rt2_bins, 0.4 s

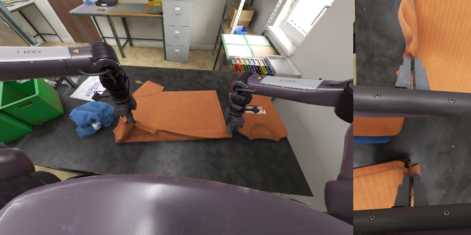R 449 -249 60, -33 -4 -94, -94 -12 33, 4. L 399 250 174, -16 -2 -99, 98 14 -16, 4. Base. Head 6 56. Camera 127 7 641, 55 6 -83, 10 -99 0

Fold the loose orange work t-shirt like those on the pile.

0 137 129 125 127 140 128 255 164 132 109 127 133 128 255 128 128 128 128 128
